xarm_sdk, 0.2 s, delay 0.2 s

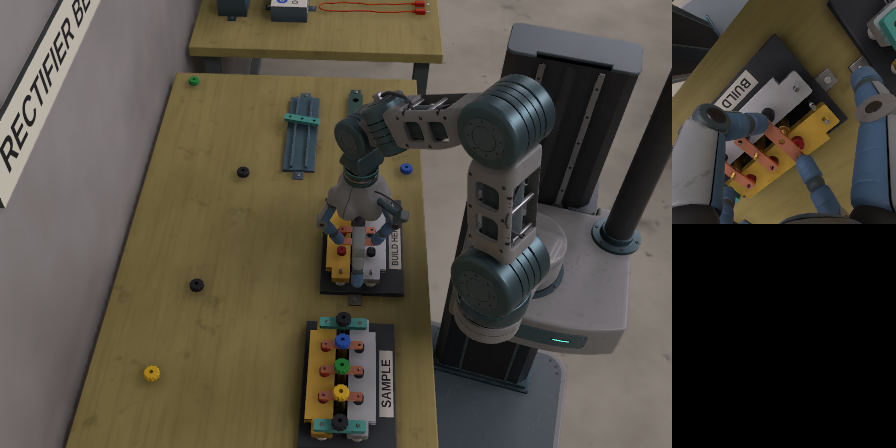R 91 -298 86, 0 -1 -100, 28 -96 0, 49, tips 0 -35 156, 98 0 156, 0 33 156, -98 0 156. Base. Camera 960 -83 1122, -64 -19 -75, -30 96 1
arm.set_servo_cartesian([90.6, -297.7, 86.0, 179.8, 0.4, 16.4])
arm.set_gripper_position(257)
arm.move_thumb(0.0, -35.0, 156.4)
arm.move_index(97.7, 0.0, 155.8)
arm.move_middle(0.0, 32.5, 156.2)
arm.move_ring(-98.5, 0.0, 155.5)
base.move(0.0, 0.0, 0.0)

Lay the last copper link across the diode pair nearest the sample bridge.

arm.set_servo_cartesian([91.8, -297.3, 83.2, 179.9, 0.2, 16.9])
arm.set_gripper_position(179)
arm.move_thumb(0.0, -30.2, 154.8)
arm.move_index(97.4, 0.0, 155.9)
arm.move_middle(0.0, 24.3, 153.5)
arm.move_ring(-98.4, 0.0, 155.6)
